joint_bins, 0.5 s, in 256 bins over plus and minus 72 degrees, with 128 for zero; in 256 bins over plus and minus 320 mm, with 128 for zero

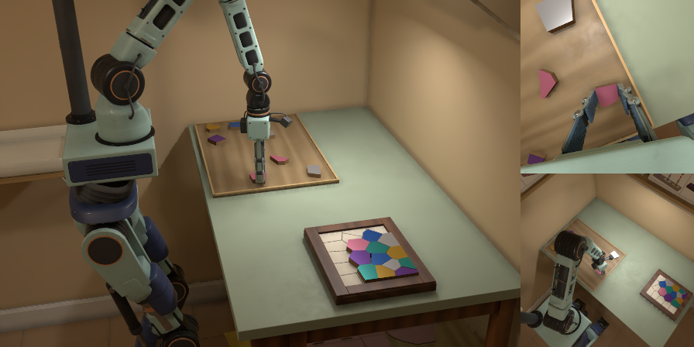R joints -19 39 -5 126 13 15 18, 394 99 37, 0 1 -100, -25 -97 -1, 45. Torso joints 414. Base. Camera 89 -1541 907, 16 87 -47, 98 -20 -3

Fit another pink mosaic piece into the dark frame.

130 117 120 130 132 139 136 75 128 128 128 128
